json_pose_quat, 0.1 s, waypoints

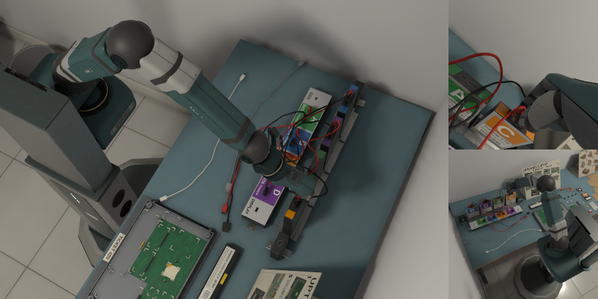R 100 -632 176, 2 -3 -100, 2 -100 4, 0, tips 15 36 124, 16 54 125, 6 45 63. Base. Camera -376 -782 1431, 35 28 -89, 49 -87 -7
{"arm": {"position": [0.100, -0.632, 0.176], "rotation": [0.017, 1.000, 0.009, 0.008], "gripper": 0.000, "thumb": [0.015, 0.036, 0.124], "index": [0.016, 0.054, 0.125], "middle": [0.006, 0.045, 0.063]}, "base": [0.000, 0.000, 0.000]}

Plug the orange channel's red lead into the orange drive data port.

{"arm": {"position": [0.100, -0.632, 0.174], "rotation": [0.014, 1.000, 0.010, 0.011], "gripper": 0.001, "thumb": [0.016, 0.048, 0.120], "index": [0.018, 0.041, 0.120]}, "base": [0.001, 0.000, 0.000]}
